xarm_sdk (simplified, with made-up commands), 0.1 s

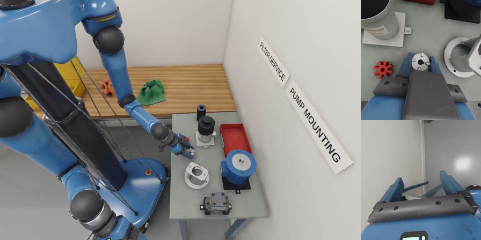R 430 -345 163, 60 -22 -77, -76 -44 -47, 94. L 452 130 21, 62 18 -76, 29 -96 0, 43. Base. Camera 606 -330 836, -27 60 -75, 93 36 -4
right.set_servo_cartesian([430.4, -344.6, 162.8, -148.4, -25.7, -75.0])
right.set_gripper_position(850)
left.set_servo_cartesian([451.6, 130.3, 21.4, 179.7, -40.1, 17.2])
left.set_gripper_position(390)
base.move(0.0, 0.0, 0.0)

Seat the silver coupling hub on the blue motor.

right.set_servo_cartesian([430.8, -344.6, 162.7, -148.4, -25.7, -75.0])
left.set_servo_cartesian([451.7, 130.3, 24.6, 179.7, -40.1, 17.2])
left.set_gripper_position(302)
base.move(-0.2, -0.1, 0.0)
